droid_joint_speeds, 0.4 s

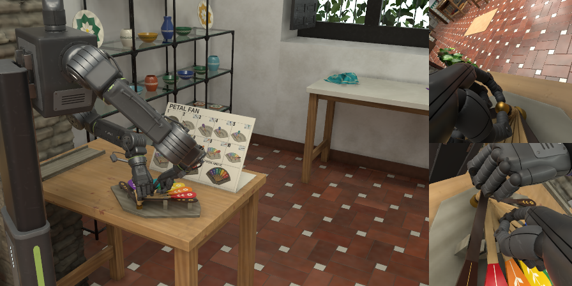R joints 37 42 -77 88 93 -61 -93, 343 -136 885, -1 1 -100, -56 83 1, 0, tips 27 66 79, 24 92 102, 4 34 54, -8 31 49, -19 32 45. L joints 22 14 -78 95 -136 54 147, 249 -110 890, 0 0 -100, 19 98 0, 4, tips 12 -27 91, 18 -48 92, 5 -38 62, -9 -35 55, -18 -33 49. Torso joints 930. Base. Camera -357 -1390 1639, 55 76 -36, 81 -58 2

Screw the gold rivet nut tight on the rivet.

[0.00, 0.00, 0.00, 0.00, 0.00, 0.00, 0.00, 1.00, 0.000, 0.000, 0.000, 0.000, 0.000, 0.000, 0.000, 0.000, 0.000, 0.000, 0.000, 0.000, 0.000, 0.000, 0.000, 0.00, 0.00, 0.00, 0.00, 0.00, 0.00, 0.00, 1.00, -0.011, 0.020, 0.010, 0.012, -0.016, 0.010, 0.000, 0.000, 0.000, 0.000, 0.000, 0.000, 0.000, 0.000, 0.000, 0.000, 0.000, 0.000, 0.000]
